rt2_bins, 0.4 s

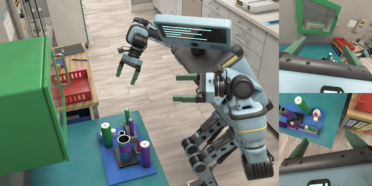R 489 -116 247, 49 27 -83, 47 -88 -1, 110. L 385 387 483, 90 -42 -7, -42 -91 4, 110. Base. Camera 680 1169 1039, -16 -81 -57, -97 24 -7

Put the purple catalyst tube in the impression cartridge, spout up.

0 128 128 128 128 128 128 0 128 128 128 128 128 128 0 139 157 170
